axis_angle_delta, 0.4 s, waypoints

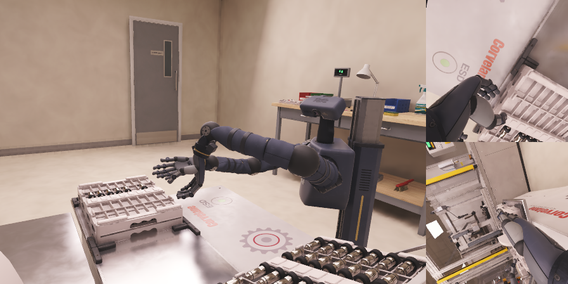R 659 289 856, 16 75 64, 74 34 -58, 29, tips 56 104 74, 26 141 100, 5 153 102, -18 145 97, -40 123 85. L 577 480 793, 80 34 -50, 46 19 86, 45, tips 15 -17 124, 21 -77 125, 4 -76 125, -12 -77 122, -28 -80 110. Camera 260 1369 1158, 21 -95 -21, -97 -22 4

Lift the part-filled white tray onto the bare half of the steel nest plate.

right position: 0.0 0.0 -0.4; rotation: 0.07 1.00 -0.04 0.1; gripper: 2.8; thumb: 0.0 0.0 0.1; index: 0.0 0.0 -0.1; middle: 0.0 0.0 0.0; ring: 0.0 0.0 0.0; little: 0.0 0.0 0.0
left position: 0.0 0.0 -0.4; gripper: 4.5; thumb: 0.0 0.0 0.0; index: 0.0 0.0 0.0; middle: 0.0 0.1 0.0; ring: 0.0 0.0 0.0; little: 0.0 -0.1 0.0
